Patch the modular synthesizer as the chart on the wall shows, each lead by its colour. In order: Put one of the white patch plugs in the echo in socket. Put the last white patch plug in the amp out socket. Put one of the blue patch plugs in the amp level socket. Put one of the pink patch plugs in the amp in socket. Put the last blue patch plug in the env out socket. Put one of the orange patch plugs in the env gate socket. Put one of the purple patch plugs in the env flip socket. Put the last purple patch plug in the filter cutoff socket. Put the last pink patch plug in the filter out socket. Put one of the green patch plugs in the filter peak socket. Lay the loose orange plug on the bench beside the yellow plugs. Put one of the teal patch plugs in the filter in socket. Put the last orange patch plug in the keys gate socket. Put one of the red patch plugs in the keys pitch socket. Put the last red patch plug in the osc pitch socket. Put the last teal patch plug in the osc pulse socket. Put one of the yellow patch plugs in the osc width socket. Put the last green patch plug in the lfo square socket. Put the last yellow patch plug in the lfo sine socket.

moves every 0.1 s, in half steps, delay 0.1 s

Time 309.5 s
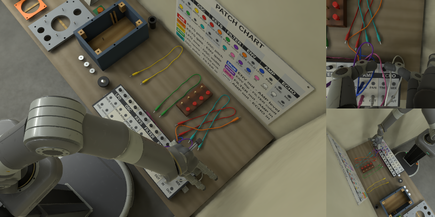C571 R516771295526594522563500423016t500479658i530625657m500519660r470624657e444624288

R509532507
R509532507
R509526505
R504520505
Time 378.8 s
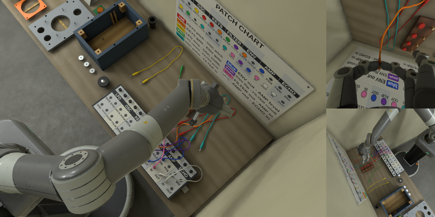C571 R543742343551584519429528565003t500484658i530594676m500510660r470595676e454637264

R396462531497474488500t500512492m500482488
R398476541501472493500e449450501
R401502555507474501500e476478494
R409526562511476511500e509510484
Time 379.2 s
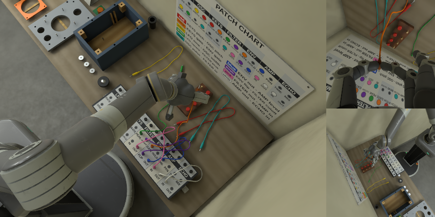C571 R519735351554579529421535550003t500483659i530594676m500509660r470595676e440621266

R419544567513476516500e533536480
R427552570513476521500e545548489
R429562569512478525500e555560493
R433570565512480530500e564578494
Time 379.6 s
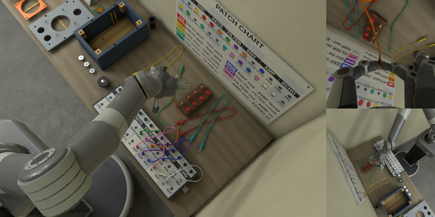C571 R501744367537582544409521537003t500483659i530594676m500509660r470595676e444626264

R449576550508484531500e569600485
R467578537504486531500e570618481
R479584528499488530500m500483490r500499500e565630485
R487592520495490530500t500511492m500485491e556632495
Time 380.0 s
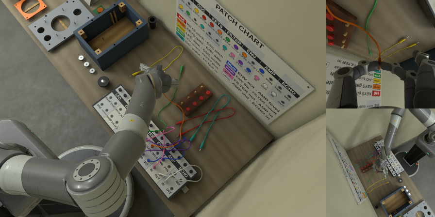C571 R490762377512586550404497527003t500483659i530594676m500509660r470595676e459646262

R489586515490488528500t500509494m500489494r500499501e544620513
R492576512486488525500t500510493m500487492
R494556511483490517500t500511492m500485491
R497538508483490511500t500512492m500483490
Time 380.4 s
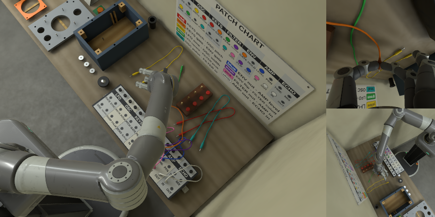C571 R487780380490590543404480519003t500483659i530594676m500510660r470594677e469672264

R499530503488494507500t500513491m500482489r500501499
R500530500t500510493m500486492r500500499
R500526500t500507495i500499501m500491495r500499500
R500518500m500492496
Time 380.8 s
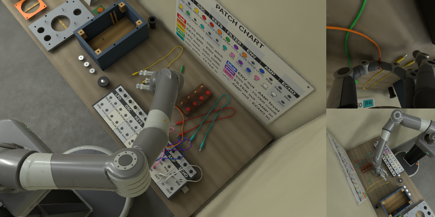C571 R487786381484592536404476517003t500484659i530594676m500510660r470594676e471678272

R500510500r500501500
hold
R499502498
hold
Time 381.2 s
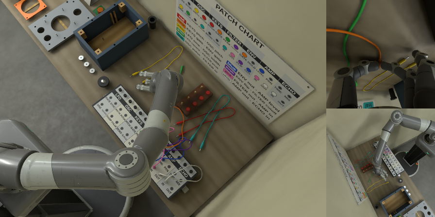C571 R487789381484592536404477517002t500484658i530594677m500510661r470594676e471680273

Ri500501499m500489493
Rt500504498i500502499r500501499
Rt500503500m500493496r500501500
Rt500504500m500492496
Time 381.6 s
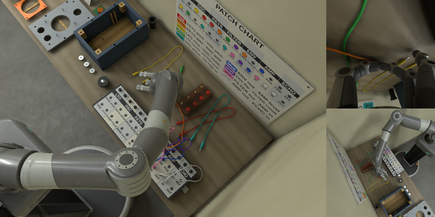C571 R487789381484592536404477517000t500488655i530595676m500506659r470595676e471680272

Rt500505499m500491495
Rt500502499i500503498m500493495r500503498
Rt500496500i500515492m500503498r500515492
Rt500489503i500521487m500513500r500520488
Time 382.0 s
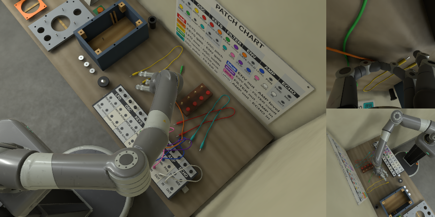C571 R487789381484592536404477517000t500488656i530597675m500506659r470597675e471680272

Rt500488503i500520487m500515501r500520487
Rt500491502i500515489r500515489
Rt500494501i500509493r500510492
Rt500495501i500505496
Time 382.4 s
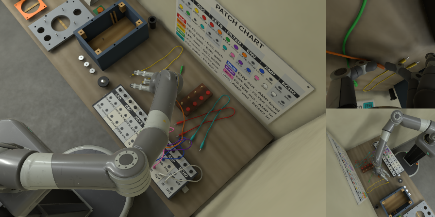C571 R487789381484592536404477517020t500478658i530621660m500521660r470621660e471680272

Ri500503498
Rt500497501
hold
R502484499
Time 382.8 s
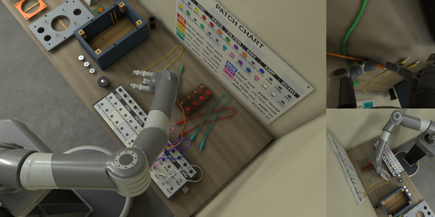C571 R487789381484592536404477517023t500476657i530624658m500522660r470624657e471679272

R502458499
R504442494500496496500t500499500i500502498e493466483
R507438486499490486500t500501500e490456480
R510446481498482473500e485440484
